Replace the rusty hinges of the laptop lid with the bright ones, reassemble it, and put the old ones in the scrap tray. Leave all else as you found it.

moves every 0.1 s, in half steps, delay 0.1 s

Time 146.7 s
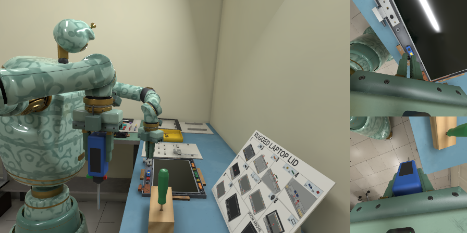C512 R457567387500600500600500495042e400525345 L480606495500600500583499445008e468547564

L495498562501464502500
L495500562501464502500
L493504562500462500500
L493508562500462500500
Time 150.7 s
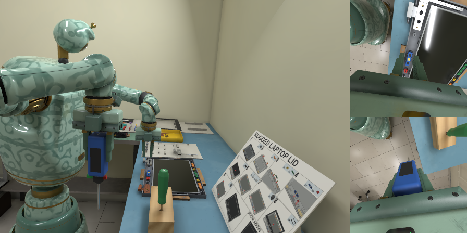C512 R457567387500600500600500495042e400525345 L478607494500600500600500507021e467553565

L495494402
L495496402
L496498399
L495504402
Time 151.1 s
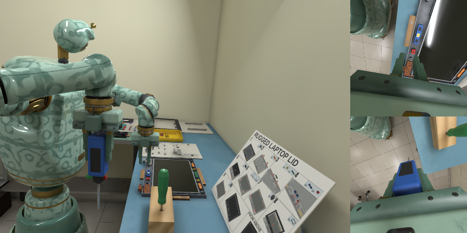C512 R456567387500600500600500495042e400525345 L477606473500600500600500507021e470553544

L497518416
L498534434
L498542463
L499540488
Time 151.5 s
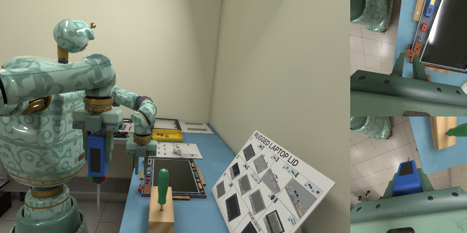C512 R456567387500600500600500495042e400525345 L476610455500600501600500507021e468555526

L500526500
hold
hold
hold
